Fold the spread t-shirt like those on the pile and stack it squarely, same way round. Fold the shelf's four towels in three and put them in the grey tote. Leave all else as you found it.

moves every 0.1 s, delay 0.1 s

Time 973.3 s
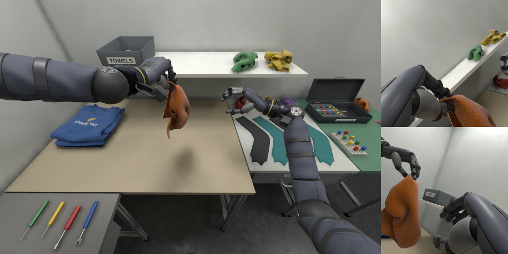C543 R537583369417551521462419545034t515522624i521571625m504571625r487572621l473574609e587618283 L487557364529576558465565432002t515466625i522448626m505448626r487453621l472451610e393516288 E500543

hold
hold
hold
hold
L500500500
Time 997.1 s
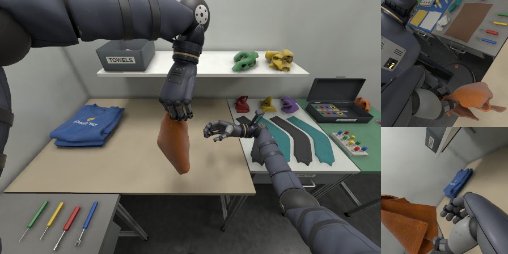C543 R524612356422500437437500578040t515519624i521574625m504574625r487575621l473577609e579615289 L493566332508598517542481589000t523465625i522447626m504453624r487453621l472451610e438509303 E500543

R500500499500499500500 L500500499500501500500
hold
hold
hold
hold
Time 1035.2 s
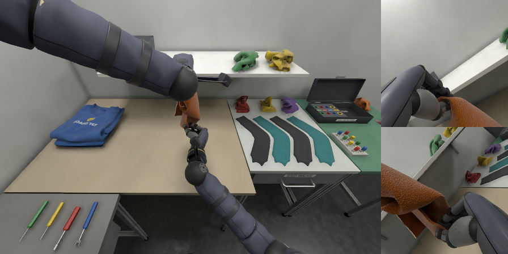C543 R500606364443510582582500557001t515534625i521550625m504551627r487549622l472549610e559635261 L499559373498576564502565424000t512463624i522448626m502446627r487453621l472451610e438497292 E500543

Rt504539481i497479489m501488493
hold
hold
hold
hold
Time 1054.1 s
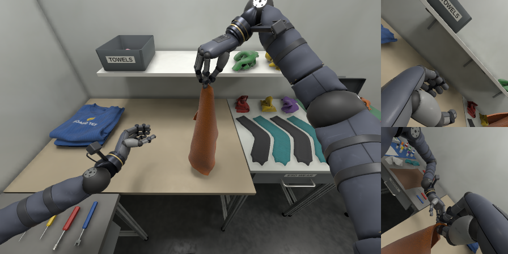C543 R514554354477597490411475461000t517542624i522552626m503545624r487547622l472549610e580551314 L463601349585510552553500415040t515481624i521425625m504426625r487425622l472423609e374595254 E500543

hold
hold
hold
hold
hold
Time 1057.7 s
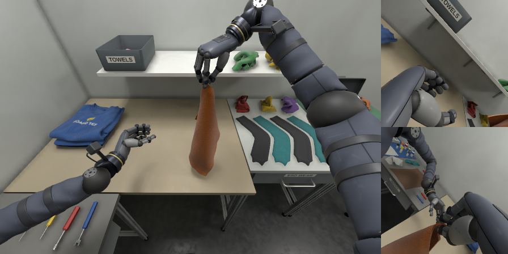C543 R514554354477597490411475461000t517542624i522552626m503545624r487547622l472549610e580551314 L463601349585510552553500415040t515481624i521425625m504426625r487425622l472423609e374595254 E500543

hold
hold
hold
hold
L503499501500502500500t500496500i500504500m500504500r500504500l500504500
L506498504500504500500t500492499m500502499e503502503
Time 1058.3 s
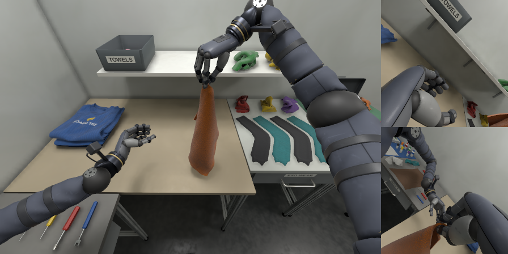C543 R514554354477597490411475461000t517542624i522552626m503545624r487547622l472549610e580551314 L463601349585510552552500415040t515481624i521425625m504426625r487425622l472423609e374595254 E500543

L511497508500507500500t500498500i500503500m500503500e505504507
L515496511499510501500t500493499i500504499m500502500e506503512
L518495514499512501500t501483496i500509498m500505499e506500519
L520494516500513501500t500498500i500502500m500501500e506496524
L521494516500514501500t500506501i500497501e506491527
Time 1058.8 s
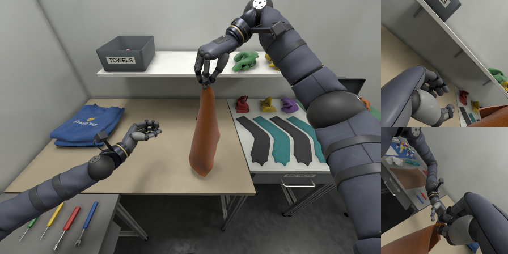C543 R514554354477597490411475461000t517542624i522552626m503545624r487547622l472549610e580552314 L470600354591511539539500408025t515471623i521432624m504430625r487429622l472427609e377597260 E500543

R500499499 L521494515500514501500e506487529
L521494515500514502500e506481532
L521494516499514502500
L521493516499514501500
L521494516500513501500
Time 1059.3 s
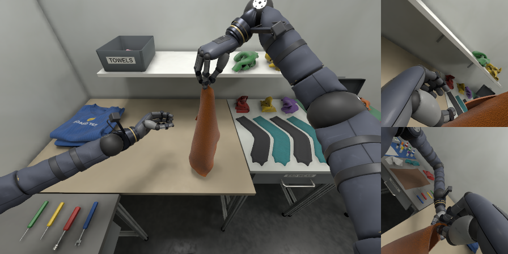C543 R514554354477597490411475461000t517542624i522552626m503545624r487547622l472549610e581552314 L482597361598513514514500401032t515477624i521430625m504430625r487429622l472427609e381589276 E500543

L519494515500512501500
L516495512500511502500
L512496509500508502500
L508497506500505501500
L504498502
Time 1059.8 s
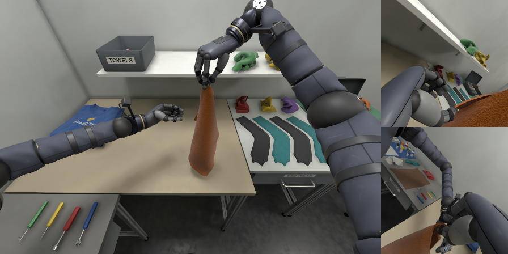C543 R514554354477597490411475461000t517542624i522552626m503545624r487547622l472549610e580552313 L492594368599515492491500400032t515477624i521429625m504430625r487429622l472427609e387575291 E500543

hold
hold
hold
hold
hold
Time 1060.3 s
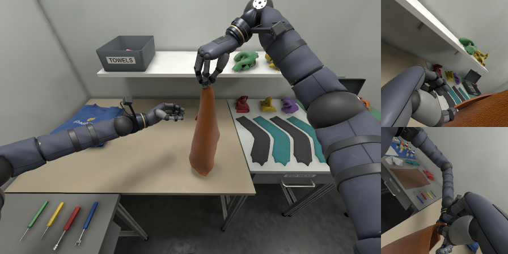C543 R514554354477597490411475461000t517542624i522552626m503545624r487547622l472549610e581552314 L493594368598515491490500400032t515477624i521429625m504430625r487429622l472427609e388574293 E500543

hold
L500500500
hold
Li500501500r500501500l500501500
L502500500t500497500i500502500r500503500l500504500
L504501501500501500500t501486497i500508498m500503499
L508501502500502500500t500496500i500502500m500501500
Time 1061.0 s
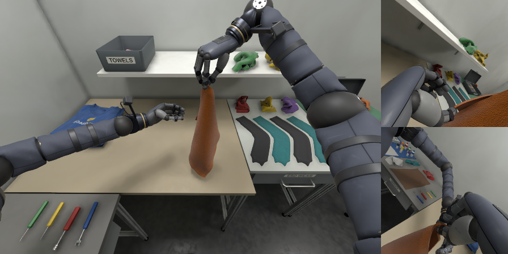C543 R514554354477597490411475461000t517542624i522552626m503545624r487547622l472549610e581552314 L493594368598515491491500400031t515477624i521430625m504430625r487430622l472428609e388574293 E500543

L512501503500502500500t501486496i500508498m500505499
L514502504500502500500t499505502i500498501m500501501
L517503503500503500500t500496500i500502500m500501500
L517503503t499508502i500496501m500499501
L518502501
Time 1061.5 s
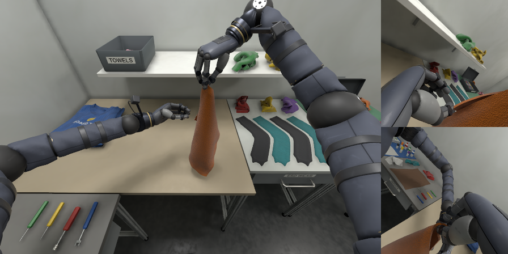C543 R514554354477597490411475461000t517542624i522552626m503545624r487547622l472549610e581552314 L499595370598515486486500401019t515469623i521435625m504433625r487432622l472430609e393575297 E500543

L518502500
L518502500
L517502500
L515502500
L512501499
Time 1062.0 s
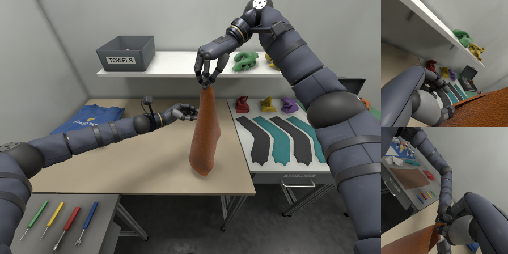C543 R514554354477597490411475461000t517542624i522552626m503545624r487547622l472549610e581552314 L509596370598515486486500401025t515473624i521433625m504433625r487432622l472430609e399577301 E500543

L509501500
L505500500
hold
hold
hold
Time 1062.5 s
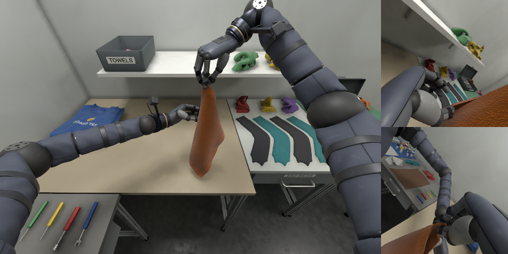C543 R514554354477597490411475461000t517542624i522552626m503545624r487547622l472549610e581552314 L513597370598515486486500401025t515473624i521433625m504433625r487432622l472430609e402578303 E500543

hold
hold
hold
hold
hold
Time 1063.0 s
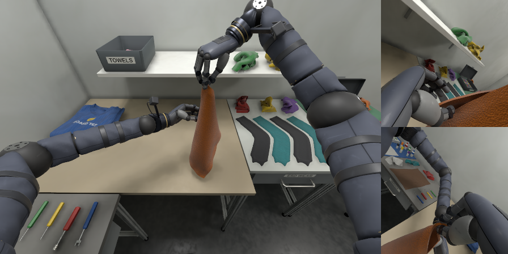C543 R514554354477597490411475461000t517542624i522552626m503545624r487547622l472549610e581552314 L513597370598515486486500401025t515473624i521433625m504433625r487432622l472430609e402578303 E500543

hold
hold
hold
hold
hold
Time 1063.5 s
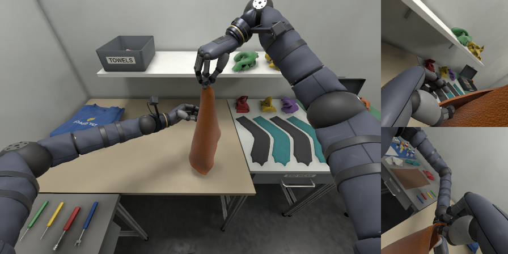C543 R514554354477597490411475461000t517542624i522552626m503545624r487547622l472549610e581552314 L513597370598515486486500401025t515473624i521433625m504433625r487432622l472430609e402578303 E500543

hold
hold
hold
hold
hold
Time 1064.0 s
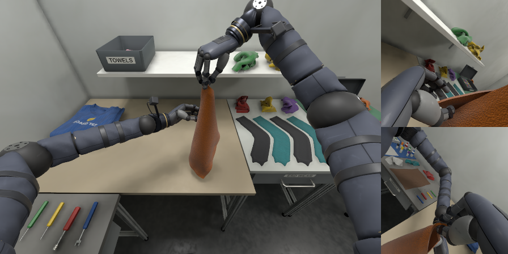C543 R514554354477597490411475461000t517542624i522552626m503545624r487547622l472549610e581552314 L513597370598515486486500401025t515473624i521433625m504433625r487432622l472430609e402578303 E500543

hold
hold
hold
hold
hold
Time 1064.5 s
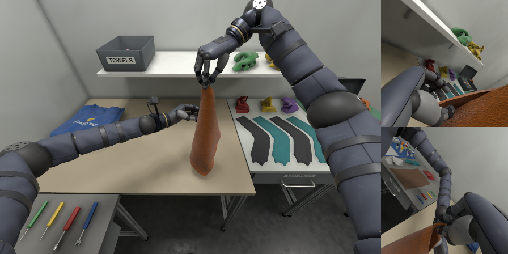C543 R514554354477597490411475461000t517542624i522552626m503545624r487547622l472549610e581552314 L513597370598515486486500401025t515473624i521433625m504433625r487432622l472430609e402578303 E500543

hold
hold
hold
hold
hold
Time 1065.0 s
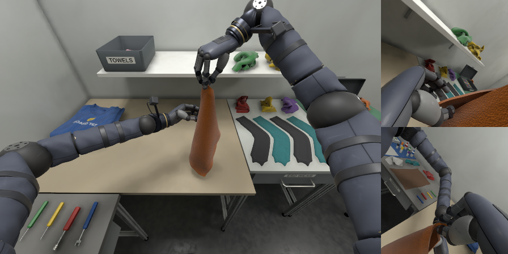C543 R514554354477597490411475461000t517542624i522552626m503545624r487547622l472549610e581552314 L513597370598515486486500401025t515473624i521433625m504433625r487432622l472430609e402578303 E500543

hold
hold
hold
hold
hold
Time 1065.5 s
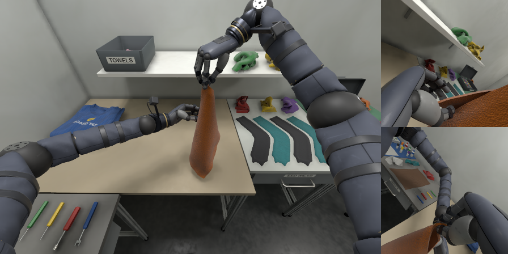C543 R514554354477597490411475461000t517542624i522552626m503545624r487547622l472549610e581552314 L513597370598515486486500401025t515473624i521433625m504433625r487432622l472430609e402578303 E500543

hold
hold
hold
hold
hold
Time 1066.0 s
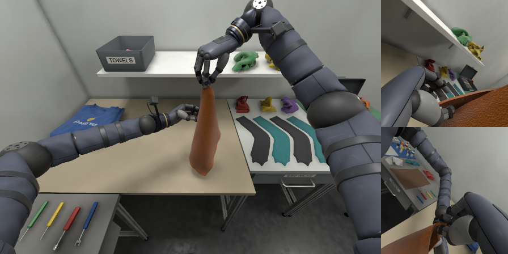C543 R514554354477597490411475461000t517542624i522552626m503545624r487547622l472549610e581552314 L513597370598515486486500401025t515473624i521433625m504433625r487432622l472430609e402578303 E500543

hold
hold
hold
hold
hold
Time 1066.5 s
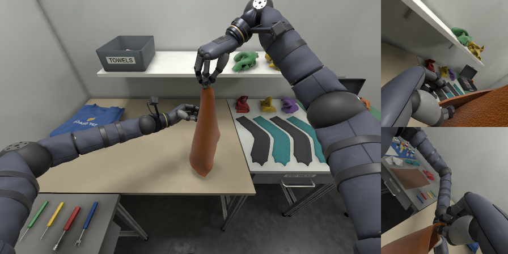C543 R514554354477597490411475461000t517542624i522552626m503545624r487547622l472549610e581552314 L513597370598515486486500401025t515473624i521433625m504433625r487432622l472430609e402578303 E500543

Lt500496500i500504500m500505500r500505500l500505500
hold
Li500504500m500505500r500505500l500505500
Lt500497500i500504500m500505500r500506500l500505500
Lt500497500i500504500m500505500r500505500l500505500
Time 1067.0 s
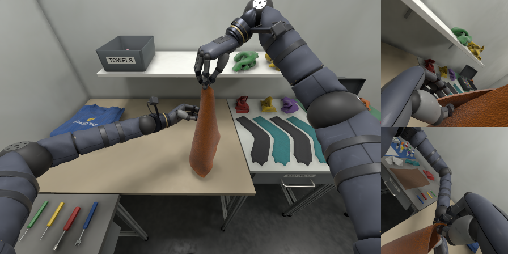C543 R514554354477597490411475461000t517542624i522552626m503545624r487547622l472549610e581552314 L513597370598515486486500401017t515470624i521437625m504437625r487437622l472435609e402578303 E500543

Li500504500m500505500r500506500l500505500
Lt500497500i500505500m500506499r500506500l500505500
Lt500497500i500505500m500505500r500506500l500505500
Lt500497500i500505500m500505500r500506500l500505500
Lt500497500i500505500m500505500r500506500l500505500
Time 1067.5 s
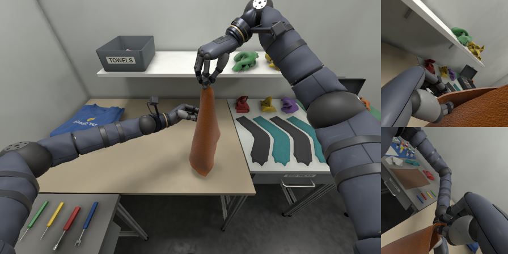C543 R514554354477597490411475461000t517542624i522552626m503545624r487547622l472549610e581552314 L513597370598515486486500401005t515465624i521444625m504446625r487447622l472443609e402578303 E500543

Lt500496500i500505500m500505500r500506500l500505500
Li500505500m500505500l500505500
Lt500495500i500506499m500505500
Lt500494500i500506498
Lt500496499i500503499m500502499
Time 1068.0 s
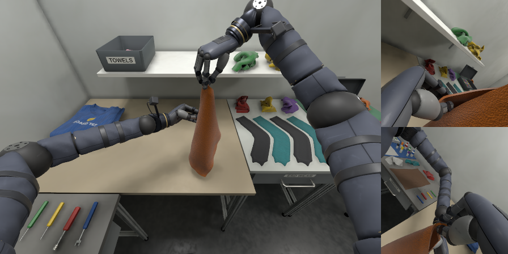C543 R514554354477597490411475461000t517542624i522552626m503545624r487547622l472549610e581552314 L513597370598515486486500401000t515464625i521448626m504451626r487453622l472450609e402578303 E500543

Lt501483494i499510496m501506496
Lt503471487i497517492m501509494
Lt504462480i497522489m501512493
Lt504463481i496521490
hold
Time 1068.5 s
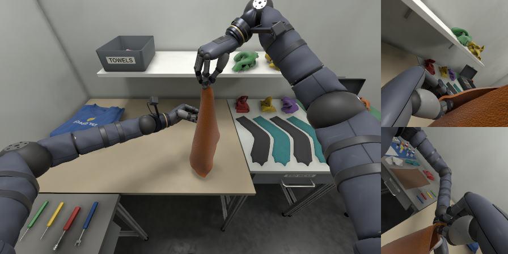C543 R514554354477597490411475461000t517542624i522552626m503545624r487547622l472549610e581552314 L513597370598515486486500401000t516462625i523450625m504453625r487453622l472451609e402578303 E500543

hold
hold
hold
hold
hold
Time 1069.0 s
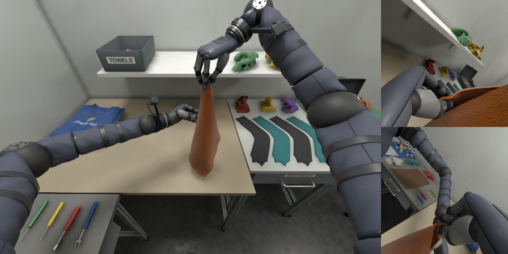C543 R514554354477597490411475461000t517542624i522552626m503545624r487547622l472549610e581552314 L513597370598515486486500401000t516461624i522450625m506452626r487453622l472451609e402578303 E500543

hold
hold
hold
hold
hold
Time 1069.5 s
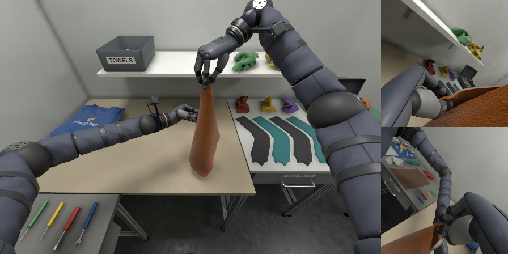C543 R514554354477597490411475461000t517542624i522552626m503545624r487547622l472549610e581552314 L513597370598515486486500401000t516461624i522450625m506452626r487453622l472451609e402578303 E500543

hold
hold
R500500500501498499500 L497500499501500502500
R501501500501495499500 L494499499502500505500
R501502499501492498500 L489498498505499508500
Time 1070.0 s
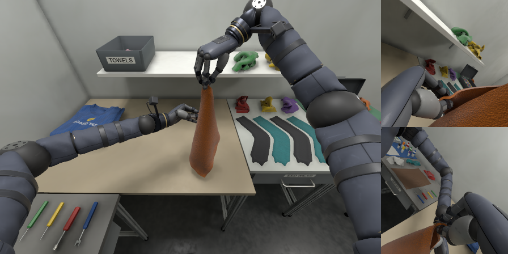C543 R514555354478597490412476459000t517542624i522552626m503545624r487547622l472549610e580552314 L512597370598517486486501401000t516461624i522450625m506452626r487453622l472451609e402578303 E500543

R501503498502489497500 L485497497507498511500
R502503498502487497500 L482496496508497514500
R502503498502486497500 L481495496509497516500
R503504497503485496500e487487501 L481495496509497517500
R503506497503485496500e491482499 L482494495509498517500
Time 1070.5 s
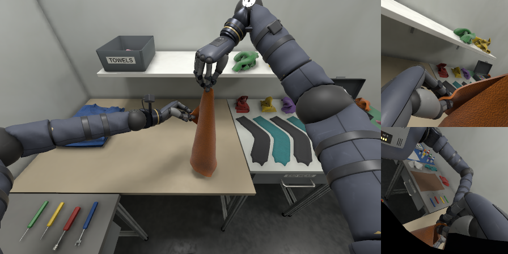C543 R516556353485598489422482440000t517542624i522552626m503545624r487547622l472549610e573549315 L503596369591541495489512401000t516461624i522450625m506452626r487453622l472451609e395564301 E500543

R504506497503486496500e495478497 L482492494509498517500
R504506497504486496500e497478495 L482491494509497516500
R505506497505487497500e499479496 L483489494509497516500
R505507497505487497500e499481496 L483488493509498517500
R505507497504487497500e497484496 L484485493509498517500
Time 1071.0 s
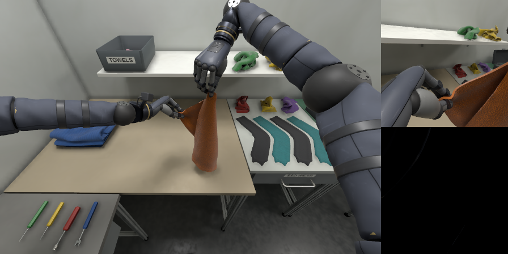C543 R518560352494600494439492421000t517542624i522552626m503545624r487547622l472549610e571538314 L493592366574566508488525404000t516461624i522450626m506452626r487453622l472451609e392543297 E500543

R504507496504487497500e497485496 L486484493509497517500
R504507496505488497500e499488496 L489484492509497517500e508461488
R504507497505488497500e500492497 L491483491509497517500e508467488
R504507497505488497500e502495498 L492481490509497516500e508471487
R503507496505488498500e504494497 L493479490509497516500e506474487
